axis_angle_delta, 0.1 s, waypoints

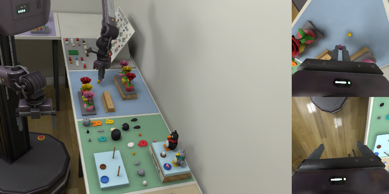R 389 -223 174, 0 0 -100, 71 71 0, 110. L 273 346 76, 0 -1 -100, -6 100 -1, 11. Base. Camera 1048 -773 975, -32 74 -59, 85 49 16

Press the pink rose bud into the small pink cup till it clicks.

right position: 0.1 0.0 0.0; rotation: -0.21 -0.08 0.97 0.4
left position: 0.8 -3.3 4.3; rotation: 0.02 0.01 -1.00 25.3; gripper: 0.0
base: 0.0 0.0 -0.1
